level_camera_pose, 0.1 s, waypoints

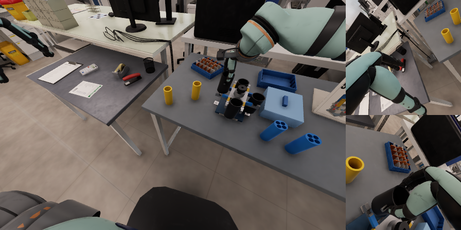R 195 276 385, 3 100 0, 14 0 99, 38, tips 13 14 104, 18 64 105, 3 65 106. L -315 115 232, 0 100 0, -26 0 -96, 81, tips 13 10 103, 18 -89 104, 3 -90 105. Base. Camera 438, -4 80 59, 100 5 0
R549569346503600500514500599038t500500500i500500500m500500500 L421529308500600500474500404081t500500500i500500500m500500500 B500500500

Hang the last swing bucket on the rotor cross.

R549574346502600500516500599023t502526493i499486497m500490497
